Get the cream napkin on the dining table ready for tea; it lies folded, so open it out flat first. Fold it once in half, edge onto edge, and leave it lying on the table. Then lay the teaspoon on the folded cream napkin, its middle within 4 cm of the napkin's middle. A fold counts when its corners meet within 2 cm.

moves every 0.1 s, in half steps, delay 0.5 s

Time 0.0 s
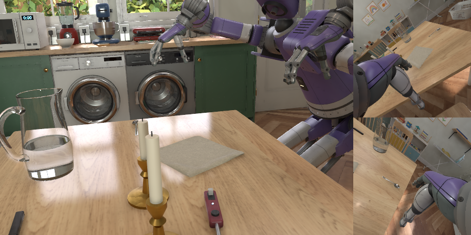C517 R492541549500600500402500480096t515488623i521606624m504606625r487607622e526510628 L587544467500600500598500520096t515512623i521394624m504394625r487393622e659552467

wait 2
Li501500500r500511501
Li502500500m501500500r500542494
Lm502500500r502564467
Li502500500r503552448
Lr503524455
Lr501503475
Lr500500492
Lr500500496
Le490506497
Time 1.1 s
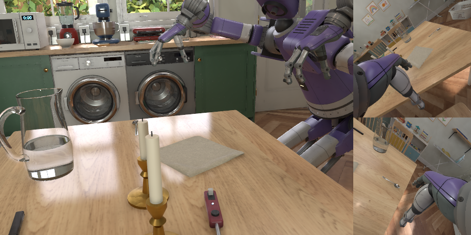C517 R492541549500600500402500480096t515488623i521606624m504606625r487607622e526510628 L587544467500600500598500520096t515512623i523394624m505394625r488449604e659552467

Le481516495
Le472522493
Le468522492
Le468520492
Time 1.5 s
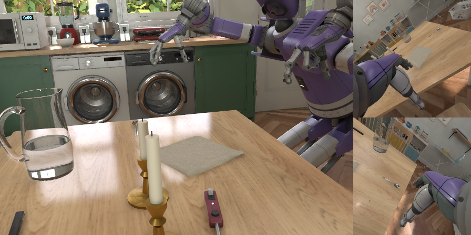C517 R492541549500600500402500480096t515488623i521606624m504606625r487607622e526510628 L587544467500600500598500520096t515512623i524395624m506394625r490460567e659552467

Le467520493
Li500502501e471516494
R505502509500498500500 L487508497499500504500t500494501i500509501m500506500
R511504525500494500500 L467520493498500509500t500489501i500514501m500512500
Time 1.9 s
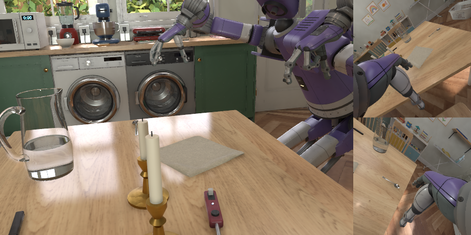C517 R492541549500600500402500480096t515488623i521606624m504606625r487607622e526510628 L587544467500600500598500520096t515512623i524395624m506394625r490460566e653556466

R518506544500488500500 L445534491497500516500t500489501i500512500m500512500
R524508556500486500500 L426544489497500523500t500487500i500510499m500512500
R527510561500484500500 L418550487494500526500t500487500i500511500m500512500
R527510564500482500500 L413552486493500528500t500487500i500512500m500512500
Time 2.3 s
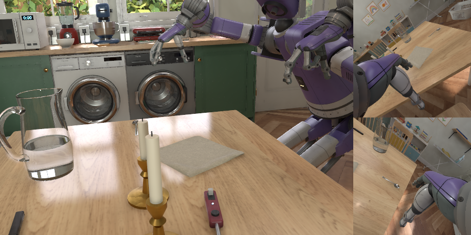C517 R492542549500600500402500479096t515488623i521606624m504606625r487607622e526510629 L587544467500600500598500520096t515512623i524396625m506394625r490460566e648560465

R526510563501484498500 L411550491494500526500t500487500i500513500m500512500e491542524
R526510560501484498500 L406548498495500525500t500489500i500512500m500512500e483532514
R522508552500486497500 L403544508498500519500t500490500i500507500m501512500
R520508545500488497500 L403538521497500513500t500491500i500505500m501505500
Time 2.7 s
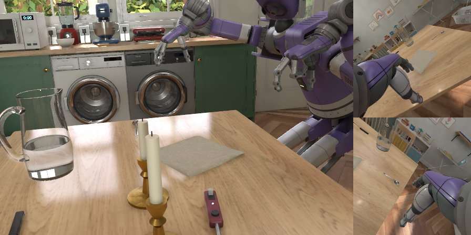C517 R496543559499600500404499471096t515488623i521606624m504606625r487607622e527512642 L573552465487599498597513520072t515497624i524412625m506409625r490460566e649567469

R518506535500490500500 L404528532t500498500i500503500m500505500
R514504530500492500500 L403522545500500500500t500497500
R508504522500494500500 L412516547501500496500t500497499i500502499m500503499e430442456
R506504515501494498500 L426510545501500496500t501487497i499507499m500507498r500499498
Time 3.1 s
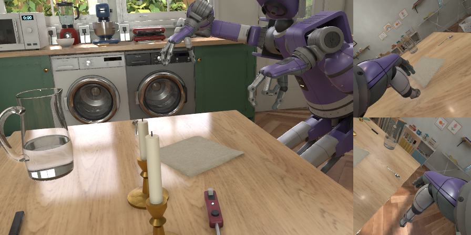C517 R502545572499600500409500459096t515488623i521606624m504606625r487607622e531516658 L552563463470595494593531519041t515482624i524428625m506424625r490460566e646572471

R507502511 L434508542502500494500t500498500i500501500m500501500r500499500
R505502509500496500500 L436508540504500493500t501493498i499503499m500504499r500500499
R504502511500496500500 L433506541504500493500t499506502i500496501m500497501r500500501
R504502511500496500500 L428506547501500493500
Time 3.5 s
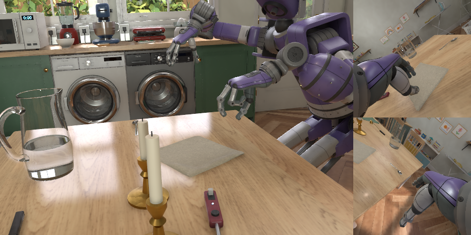C517 R505546580500600500412499453096t515488623i521606624m504606625r487607622e535518666 L531569471468595493593532519031t515477624i524431625m506431625r490460566e633562462

R507502511500496500500 L420508553502502491500
R507502514500496500500 L413510558503502490500t500502500
R507502514500496500500 L411510561502500488500
R507502514500494500500 L411508561500500490500
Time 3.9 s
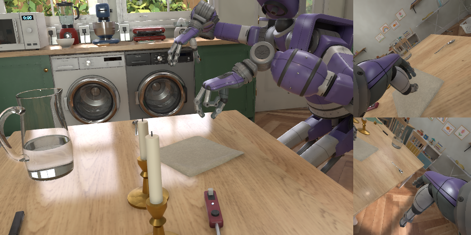C517 R507547583500600500414500450096t515488623i521606624m504606625r487607622e536519668 L517571480474596495594527519019t516469623i523435624m506435624r490460565e614560460

R507502514 L412510560502500491500
R509502515500496500500 L412510560503500490500
R506502515500494500500 L413512558502500488500
R506502515500494500500 L410512558502502488500
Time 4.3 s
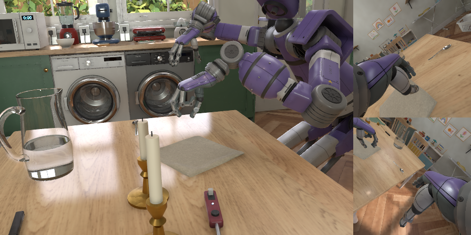C517 R508547585500600500415500447096t515488623i521606624m504606625r487607622e538519671 L499573492482598497596519519028t515475624i523432626m506432625r490459566e588566471

R507504514498496499500 L413512555502500491500
R508502512500496497500 L421510552504500493500
R505502509501496498500 L438508540502500494500
R502502507 L454508527501500496500
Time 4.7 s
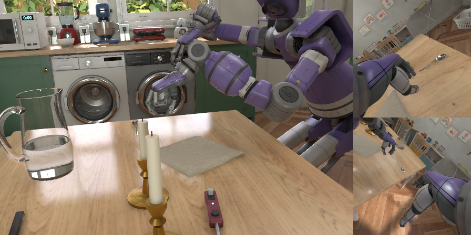C517 R510548588499600500417500444096t515488623i521606624m504606625r487607622e541520675 L480575506491600498598509519028t515475624i523432626m506432625r490459566e567563487

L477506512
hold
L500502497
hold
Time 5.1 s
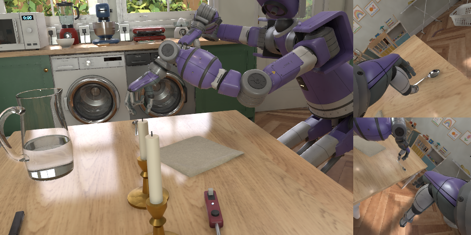C517 R511548591500600500419500441096t515488623i521606624m504606625r487607622e543521678 L462577518499600500598501518028t515475624i523432626m506432625r490459566e553554503

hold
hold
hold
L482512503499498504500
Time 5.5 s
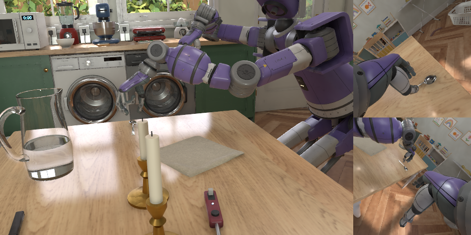C517 R511548592500600500420500440096t515488623i521606624m504606625r487607622e543521678 L458578521501600500598500518028t515475624i523432626m506432625r490459566e551552506

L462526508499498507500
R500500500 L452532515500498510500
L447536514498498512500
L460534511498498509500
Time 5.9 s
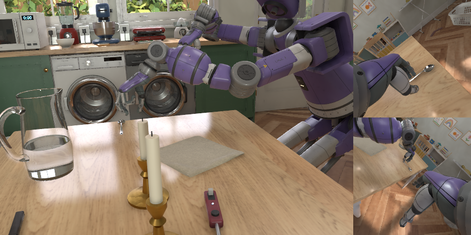C517 R511548592500600500420500440096t515488623i521606624m504606625r487607622e543521678 L458578520500600500598500518028t515475624i523432626m506432625r490459566e551552506

L476532507
L490528502
L496522502
L499522502
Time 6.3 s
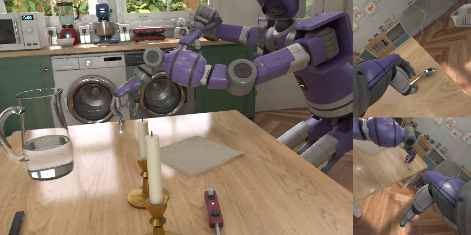C517 R511548592500600500420500440096t515488623i521606624m504606625r487607622e543521678 L449584522495600499598505520028t515475624i523432626m506432625r490459566e548550514

L500520500
L501522498
hold
Lt502499501
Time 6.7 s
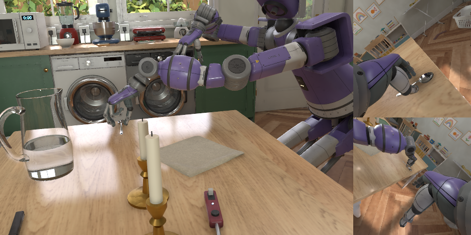C517 R511548592500600500420500440096t515488623i521606624m504606625r487607622e543521678 L445591524492600499598508520028t515475624i523432626m506432625r490459566e547549519

hold
L498520499t502499501i500504500m500502500
L501508498t501496500i500506500m500505500
L503498500t501495500i500506500
L504496501t501495500i500506500m500505500
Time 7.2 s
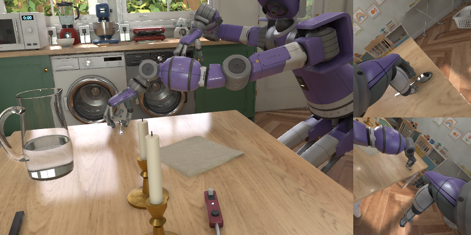C517 R512548592500600500420500440096t515488623i521606624m504606625r487607622e543521678 L445591524492600499598508520028t514475624i523432626m506432625r490459566e547549519

L509496505t500496500i500506500m500505500
L507498504499500502500t500496500i500506500m500505500
R500500500 Lt500496500i500506499m500505500
Lt500496500i500507499m500505500
Lt500496500i500506500m500505500
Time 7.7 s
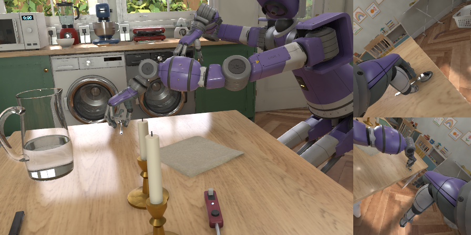C517 R511549592500600500420500440096t515488623i521606624m504606625r487607622e543521678 L445591524492600499598508520019t515471624i523437626m506436625r490459566e547550518

Lt500495500m500505500
Lt500499500i500501500m500503500
Lt500495498i499503498m500501499r500500499
Lt501494497i499503498r500500497
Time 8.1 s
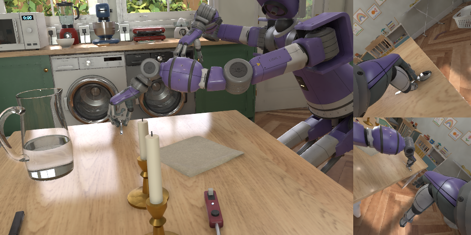C517 R511548592500600500420500440096t515488623i521606624m504606625r487607622e543521678 L446590524492600498598509520008t515466624i523445625m506442625r490459566e548552517

Lt501492498i499505499m500503499
Lm500504499r500500497
Lr500500497
Li499505498
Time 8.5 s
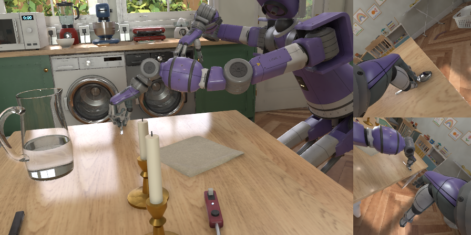C517 R512548592500600500420500440096t515488623i521606624m504606625r487607622e543521678 L446590524492600498598509520003t515465625i524448626m506447626r490459566e548552517

L500498500
L503484500r500499498
L507466498
L508450496e501486477
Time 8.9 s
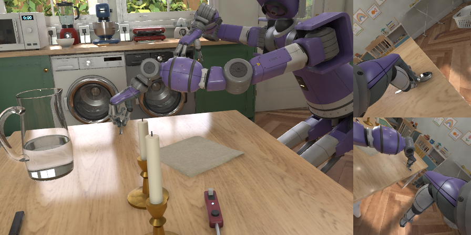C517 R512548592500600500420500440096t515488623i521606624m504606625r487607622e543521678 L446590524492600498598509520001t515464624i524448626m507447626r490459562e548551517

L509446495
L507464498t500496499
hold
hold
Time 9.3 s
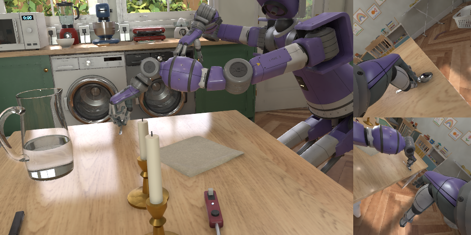C517 R511548592500600500420500440096t515488623i521606624m504606625r487607622e543521678 L447588524492600498598508520000t515464625i524449626m507447625r490459560e548551516

hold
Li499502499
L497504500500504500500t500498499i499500500m500499500r500500501
L489510501500512500500t500505500i501492501m500493501r500501503
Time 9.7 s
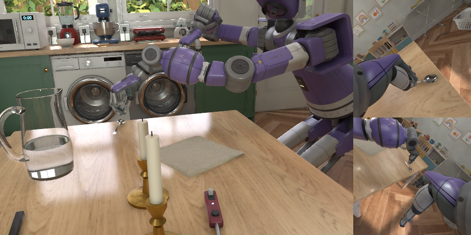C517 R512548592500600500420500440096t515488623i521606624m504606625r487607622e543522678 L448579524491600498598509520000t515460624i524451625m506449625r490458559e548549513

L482512503502520501500t500512501i501485501m500485501r500501506
L481514505500522500500t500515501i501484501m500484501r500501506
L483516504500518500500i500488500m500489500
L487516503500514500500
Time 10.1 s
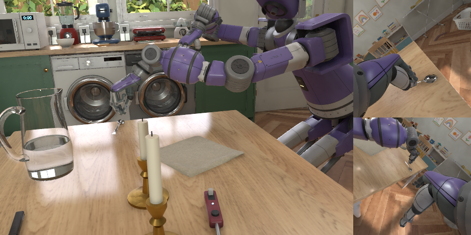C517 R512548592500600500420500440096t515488623i521606624m504606625r487607622e543522678 L448579524492600498598508519000t515460624i523450625m507449625r490458559e548549513

L494518501
L497516500
L499518502
L500520500500502500500
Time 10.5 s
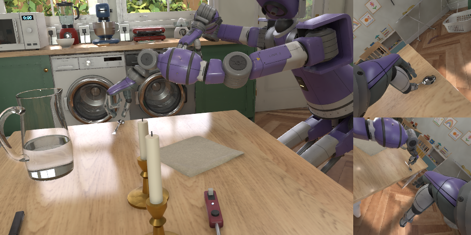C517 R512548592500600500420500440096t515488623i521606624m504606625r487607622e543522678 L444582525492600500600508504024t515473624i524434626m507433626r490460565e546545517

L500520500
L500520500
L500516500
L500508500
